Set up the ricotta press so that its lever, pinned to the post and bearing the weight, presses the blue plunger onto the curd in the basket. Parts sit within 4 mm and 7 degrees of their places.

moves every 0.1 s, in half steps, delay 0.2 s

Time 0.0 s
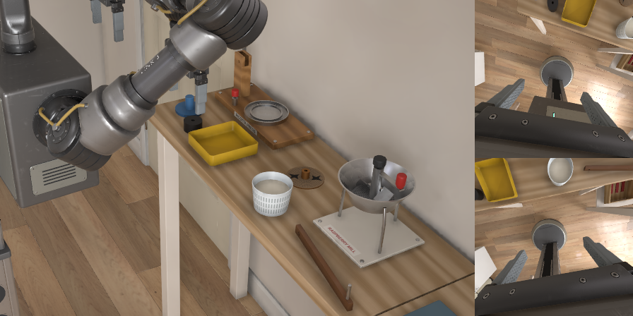C533 R479691613500600500553500415110e501614553 L430674664500600500554500416110e384601712

hold
B503500495
B510500481
B518499462
R508502500 B525499446
B530498440
L507500496 B531498438
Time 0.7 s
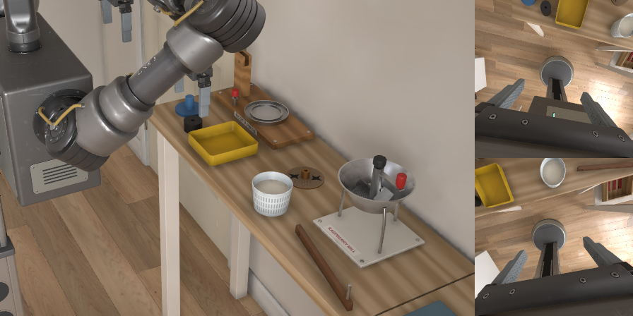C533 R483691609500600500547500412110e502614549 L439673663501600500547500412110e393601714

R500500498 B529498442
B523499455
B515499471
hold
R493498504 L493500504
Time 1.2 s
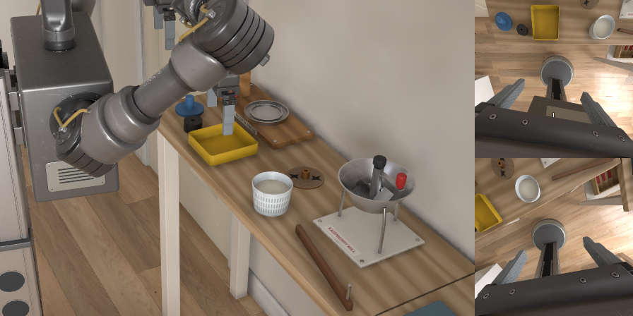C533 R498691594500600500528500404110e502614531 L465674656500600500528500404110e431601715

hold
hold
R502500499
hold
hold
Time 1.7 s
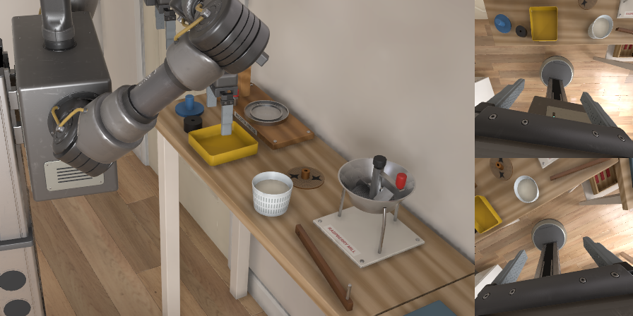C533 R497691594500600500527500404110e502614530 L465674656500600500527500404110e434601715

hold
hold
hold
L504502501500498500500
L520510509500484500500
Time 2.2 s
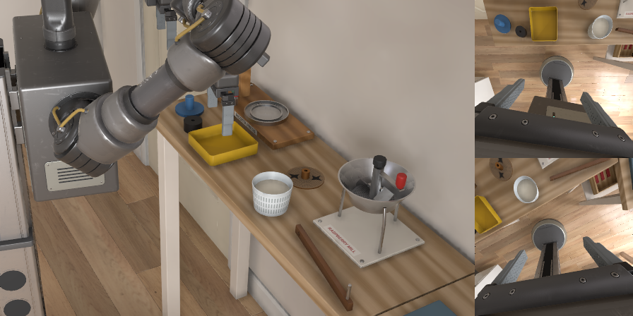C533 R497691594500600500527500404110e502614530 L465674656500600500527500404110e434601715

L538520520500468498500
L552530530501452496500
L559538535503440497500
L560538533503434497500
L557536529503432497500
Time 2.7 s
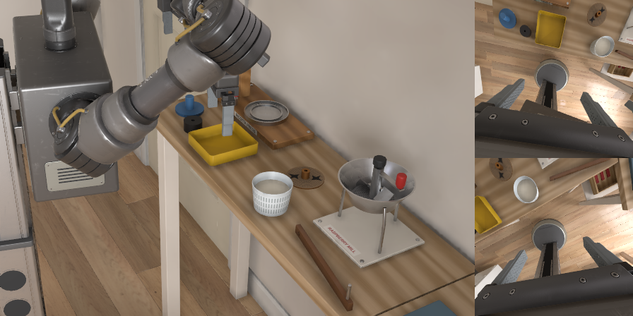C533 R498691594500600500527500404110e501614530 L474679661501600501552500415110e438603716

L551536525503432497500e532516496
L548536522505434497500
L547534518505434497500
L546534514505434497500e528508478
L547536510504432499500e527506474
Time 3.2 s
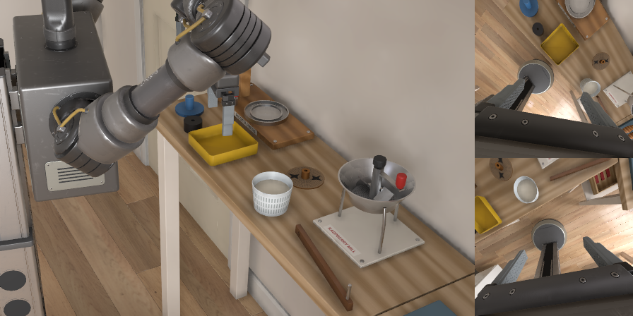C533 R498691594500600500527500404110e502614530 L488689668501600505592501461110e448608716

L546536505502432499500e535514476
L541536500504434499500
L539538499504434499500
L538536495504434499500
L537536491504432501500e535520467
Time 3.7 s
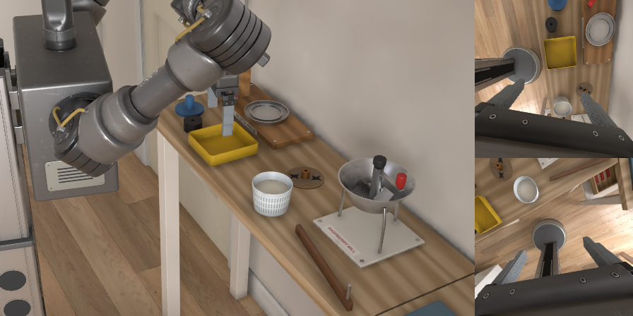C533 R498691594500600500527500404110e502614530 L500698670498600509598501522110e458612710

L538536489504432501500e534518463
L535536484504434501500e538528472
L533536482501434502500e542538480
L533538482501432502500
L534538478501432502500
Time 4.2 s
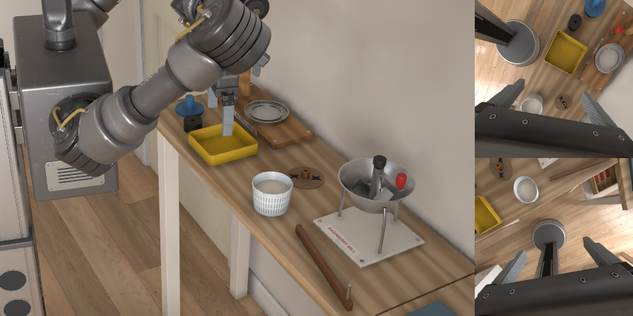C533 R498691593500600500527500404110e502614530 L510708667491599508567500574110e469619702

L531538473501434502500e532532471
L529536468501434502500e528530472
L528534464501434502500
L526534461501432504500
L527536459499432504500
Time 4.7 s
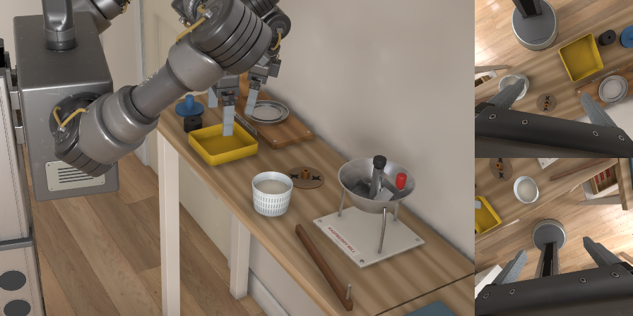C533 R498691594500600500527500404110e502614530 L518718660484599502511500599110e479629696

L526536455500434502500
L525536450500432502500e522542487
L520534445497432503500e518534486
L519534441497434503500
L520536435498432501500
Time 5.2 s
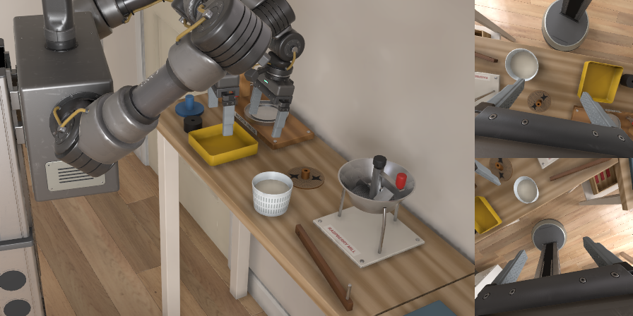C533 R498691594500600500527500404110e501614530 L526727648483598491451500587110e487642692

L523540434498434501500
L524544438498440501500
L520546445498452501500
L511540464498472500500
L504530484
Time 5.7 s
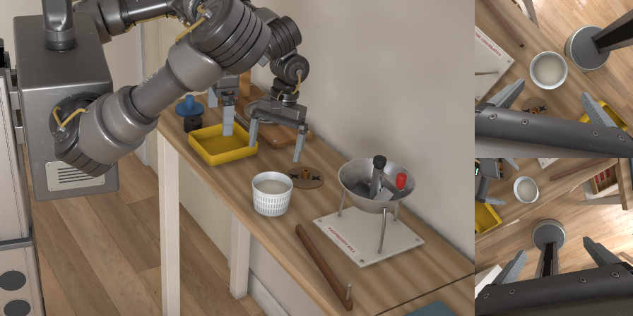C533 R498691594500600500527500404110e501614530 L531738632489597480411499545110e492655687

L501522496
L500514502500500500500
hold
hold
hold
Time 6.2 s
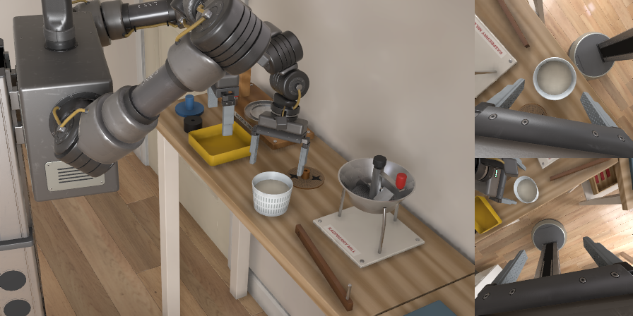C533 R498691594500600500527500404110e501614530 L533745629491597479408500538110e494662684

L494522492
L489546485
L488558481
L492554482
L495540486
L496524493498500500487
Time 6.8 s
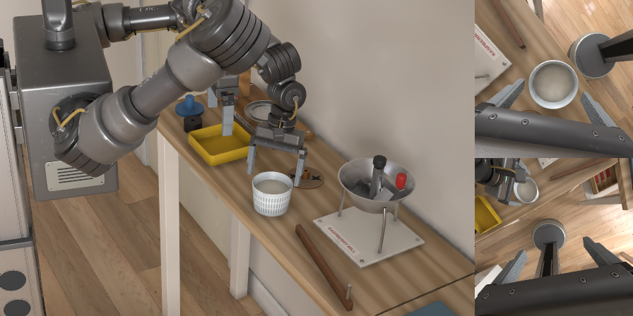C533 R498691594500600500527500404110e501614530 L531752626491597479408500538110e495668683

L499510498
hold
L500500500
hold
hold
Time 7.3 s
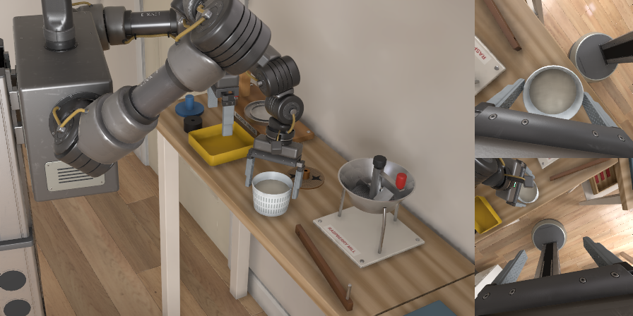C533 R498691594500600500527500404110e501614530 L530758624491597478408500538110e496672682

hold
hold
hold
hold
L500498500500500500496
hold
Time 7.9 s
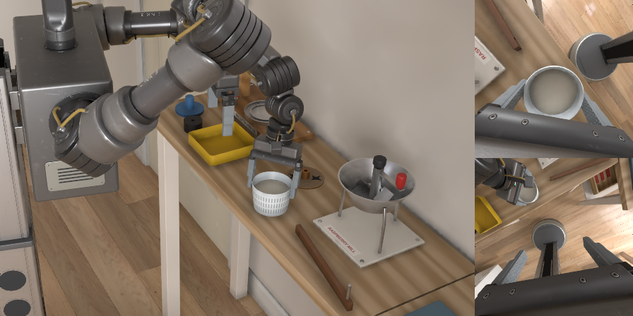C533 R498691594500600500527500404110e501614530 L530759624491597478408500538099e496672682

hold
L500486500
L499470504
L500446516500496498500
L500432533500488500500
L501438564500476500500e486458566
L502452591500464500500e479470592
L505462606500454500500e474484605
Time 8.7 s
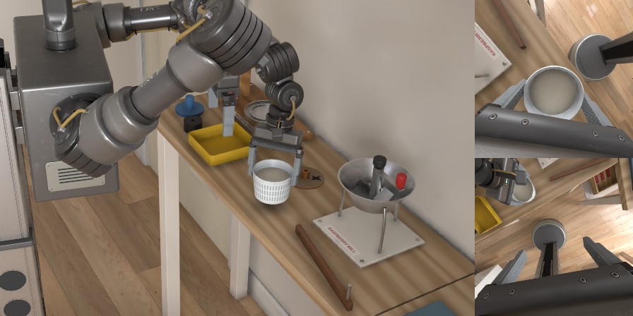C533 R498691593500600500527500404110e501614530 L530749627492597478406500535099e495666687

L504466608500448502500e468488603
L504470608500444500500e463490598
L503476606500442500500e458494595
L504480608500440500500
L505484611500438500500e454490577
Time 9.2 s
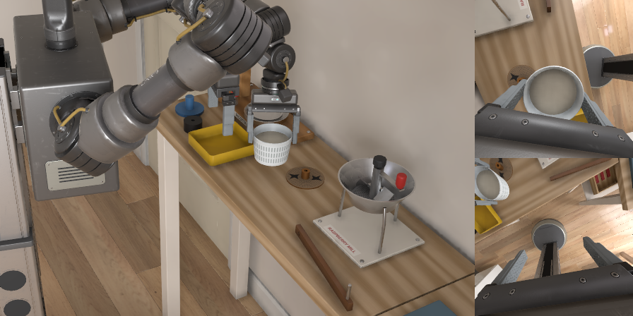C533 R498691594500600500527500404110e502614530 L531739654502597477400500493099e487661712

L505490613500436502500e452484570
L503494612500436502500e453492565
L503496612500438500500e454502561
L503500614500438500500e455508557
L503506612500442500500e456510551
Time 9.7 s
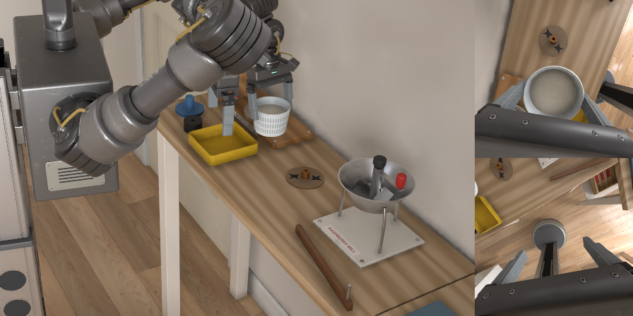C533 R498691594500600500527500404110e501614530 L532736683514597481420500440099e474659733

L503512612502446500500e463512542
L502516610502450500500e466516537
L502520608500454500500e469520534
L502526593500464500500e475520527
L500528574500474500500e483518518
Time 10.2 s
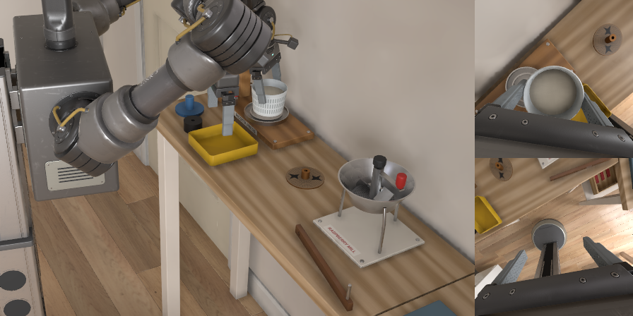C533 R498691594500600500527500404110e502614530 L532738713521597491461500408099e464663745

L500528541502486500500e491516510
L501524515e497516505
L500516500e500510502
L500508498e500502500
hold
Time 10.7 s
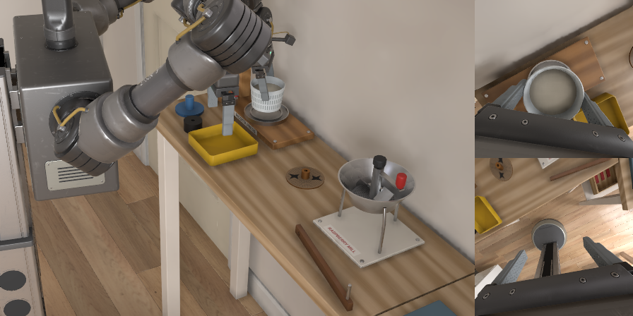C533 R498691594500600500527500404110e502614530 L532746729522597496481500402099e460668749

hold
hold
hold
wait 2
L500506502500500498500
L500512502
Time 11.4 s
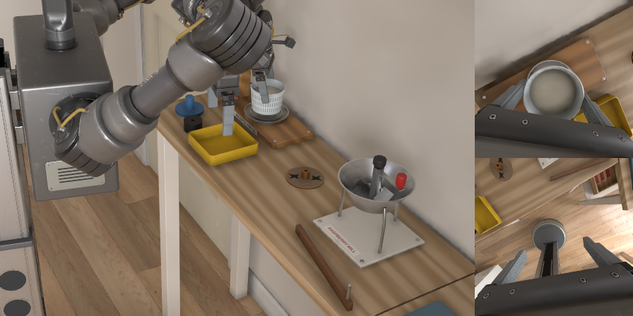C533 R498691594500600500527500404110e502614530 L533748729522597496481500402099e460668749

L500516502
L500516502
L500514500
L500508500
L500502498
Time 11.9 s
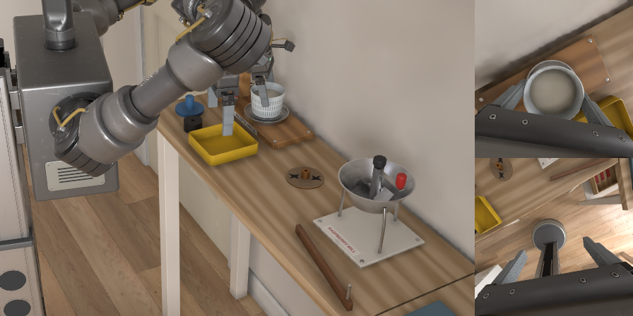C533 R498691594500600500527500404110e502614530 L533751730523597496481500402099e460670750

hold
L498498500
hold
L498500500500500500511
hold
hold
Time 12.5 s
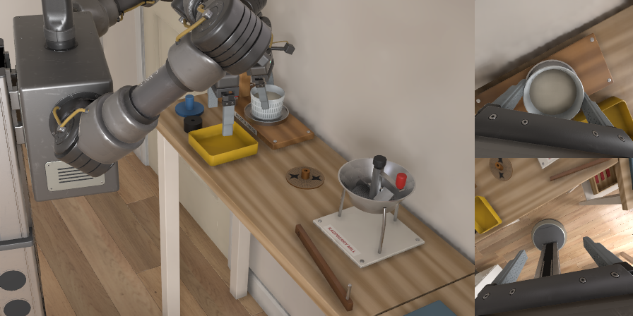C533 R498691594500600500527500404110e502614530 L533753730523597496481500402099e460671750

hold
hold
hold
L500498500
L500486500
L500470500
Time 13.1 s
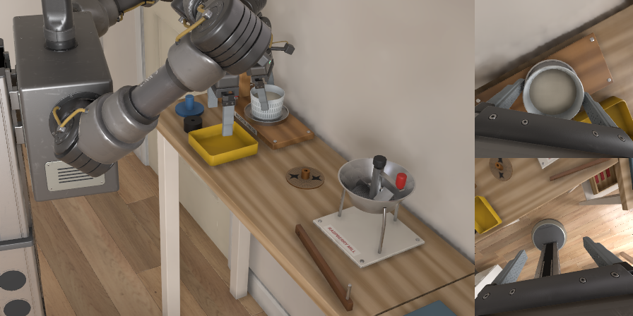C533 R498691594500600500527500404110e502614530 L533753730523597496481500402110e460671750

L496444501
L483428502500498500500e482454506
L451434508500494502500e458446520
L418454515501490504500e436448532
L398476520500486506500e424462539
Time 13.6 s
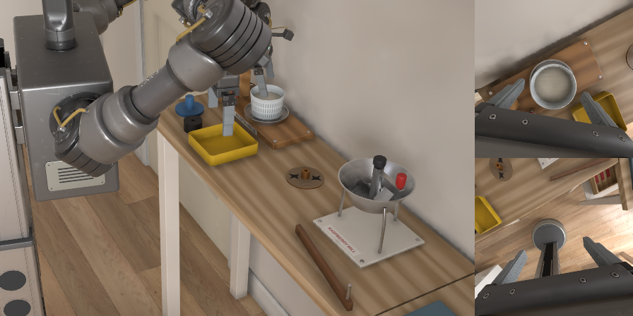C533 R498691594500600500527500404110e502614530 L530740730523597496482500402110e458665750

L392488521500484506460e420476540
L392500521500482506460e421484536
L392506521500482508460e421494534
L392512519498482508473e422508532
L392520519498482508500e420518532
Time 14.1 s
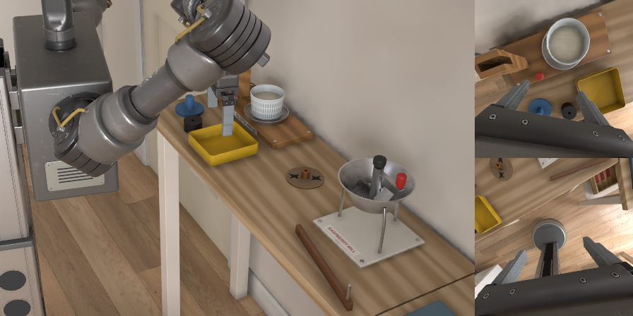C533 R498691594500600500527500404110e502614530 L503736735519598500496501400086e438656760

L394528519499484506500
L397534518500484506500
L414540516501488504500
L437542511499492504500
L466536504
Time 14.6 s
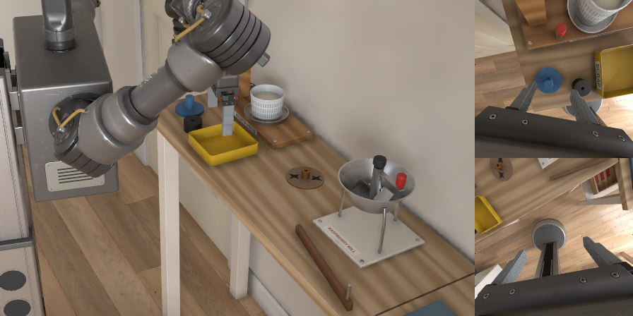C533 R498691594500600500527500404110e501614530 L476742739514599502511500401066e417662767

L487526501
L498518500
L500512500
hold
hold
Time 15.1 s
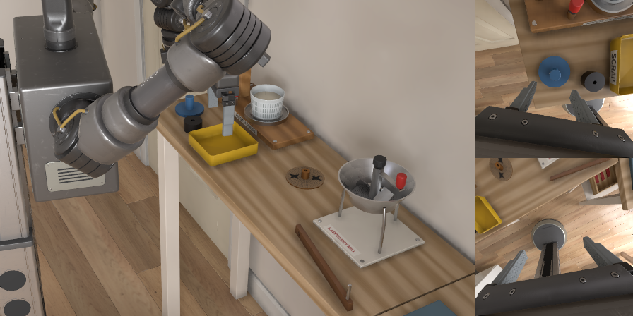C533 R498691594500600500527500404110e501614530 L469750740513599501513500401066e410668769

hold
R526514496500508500500e499496498 L510524502502500500484
R552528490500518500500e505504497 L520548503501500502500
R578544486500530502500e519522497 L526562504
R591554481500540502500e523526498 L526558504
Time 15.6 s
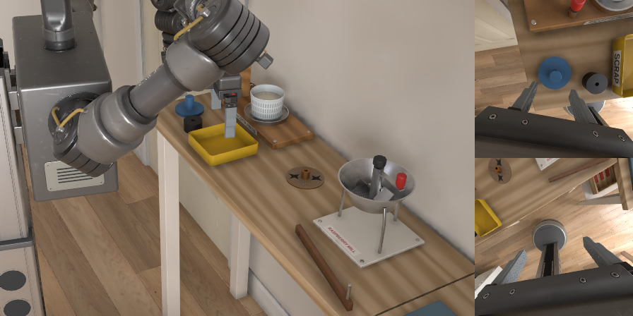C533 R501693593500600500523500403110e501614530 L470754740513599502513500401054e412668769

R595558476500546502500e528530497 L518542502
R591560473500550500460e534540494 L510524500500500498460
R586562468502552500460e536550488 L502510499500500498460
R583566463502556500460 L500502500500500500464
R581570456501560502460 L500500500
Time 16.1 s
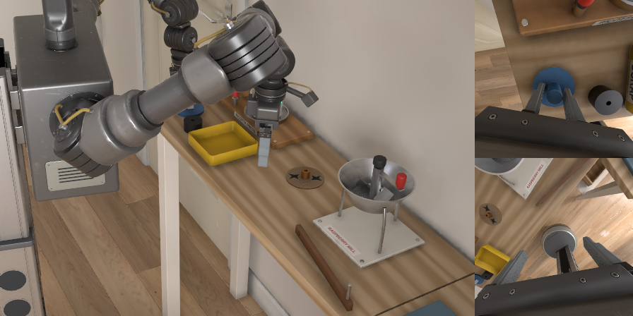C533 R524707588498600500484500401109e508622529 L475765741512599502513500401028e419672769

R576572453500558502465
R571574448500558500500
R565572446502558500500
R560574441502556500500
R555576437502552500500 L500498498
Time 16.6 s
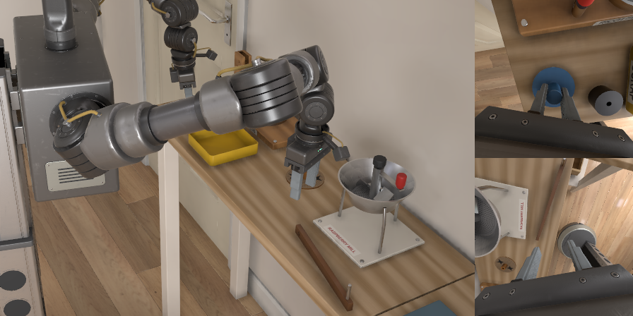C533 R545726576496600502436499423052e517637524 L475765741512599502513500401025e419672769

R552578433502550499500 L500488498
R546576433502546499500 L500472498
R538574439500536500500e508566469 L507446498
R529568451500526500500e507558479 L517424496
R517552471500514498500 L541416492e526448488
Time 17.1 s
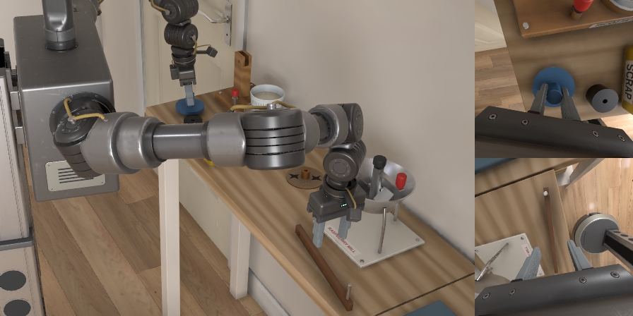C533 R559746560497600506409500458052e520653515 L475761741512599502513500401025e419671769

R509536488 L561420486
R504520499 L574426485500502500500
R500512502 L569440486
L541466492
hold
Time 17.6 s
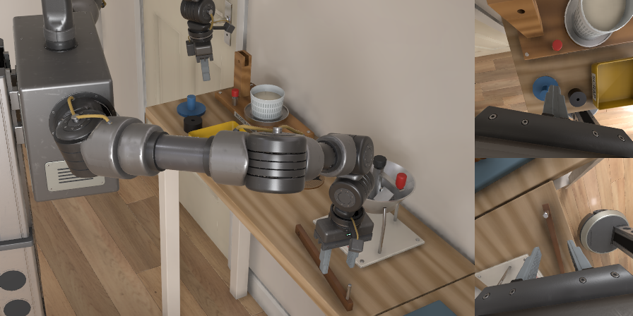C533 R562757554498600506406500467052e522663512 L489741738512599502512500401000e427660765

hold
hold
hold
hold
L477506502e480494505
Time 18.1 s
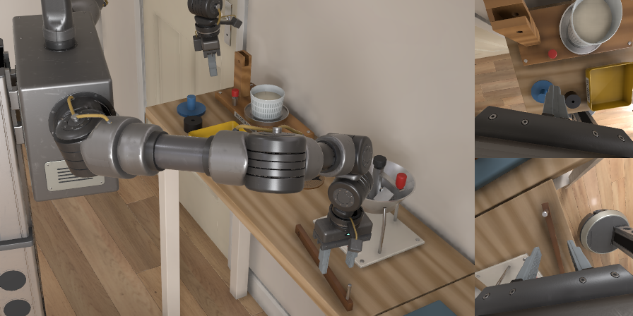C533 R562757555498600506406500466052e522663512 L492738738512599502512500401000e431657763

L449514506e458498512
L423522510500498500500e437514521
L413528511500498500540e428532525
L423532510500498500540e433532522
L443534506500500500540
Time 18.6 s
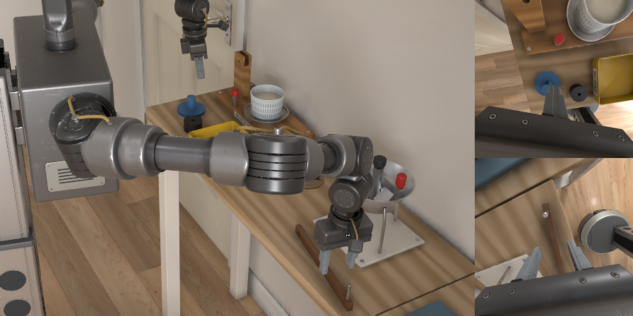C533 R562757554498600506406500466052e522663512 L481742739512599502513500401000e423658765

L471530501500500502540
L490526500500500502540
L498516500500500500538
L500510502500500500500
L500504500
